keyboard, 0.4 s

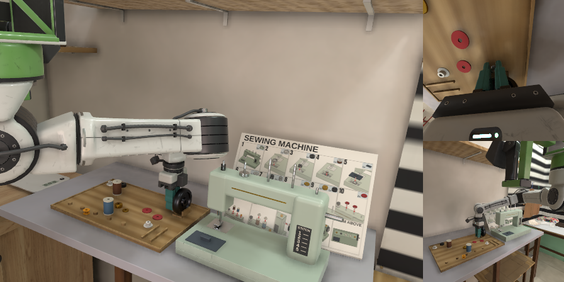R -98 510 1007, 0 100 0, 47 0 88, 13. Base. Camera 540, 2 27 96, 100 -6 0

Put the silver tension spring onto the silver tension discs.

> d1 r24 x7
